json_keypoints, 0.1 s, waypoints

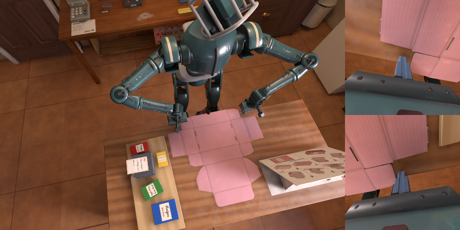R 307 -231 882, 1 0 -100, -1 -100 0, 0. L 322 209 884, 0 0 -100, -1 -100 0, 0. Base. Camera 699 -326 1984, -39 7 -92, 22 98 -2
{"right": {"points": [306.2, -230.9, 1001.8, 307.5, -220.8, 881.8, 307.4, -240.8, 881.8]}, "left": {"points": [321.9, 209.4, 1003.5, 322.2, 199.1, 883.6, 322.4, 219.1, 883.5]}, "base": [0.0, 0.0, 0.000]}

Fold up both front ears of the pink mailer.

{"right": {"points": [310.6, -217.6, 986.9, 312.0, -207.6, 866.9, 311.6, -227.6, 866.9]}, "left": {"points": [321.8, 201.6, 984.2, 322.0, 191.4, 864.3, 322.1, 211.4, 864.2]}, "base": [0.1, 0.5, 0.000]}
